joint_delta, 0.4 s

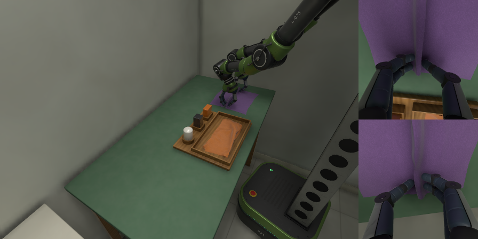R joints -9 30 35 -2 -101 -3, 532 -153 798, 6 1 -100, 97 22 6, 16, tips 0 -17 145, 12 15 146, -12 17 146. L joints -20 23 46 19 -100 31, 487 44 799, 6 1 -100, -97 -23 -6, 15, tips 0 15 146, 12 -15 147, -12 -18 147. Torso joints 771. Base. Camera -51 936 1467, 59 -52 -61, -69 -72 -5

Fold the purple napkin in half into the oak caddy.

R500498501500501500488t500506500i500494500m500494500 L499500497501502500485t500491500i500509500m500509500 B500500500
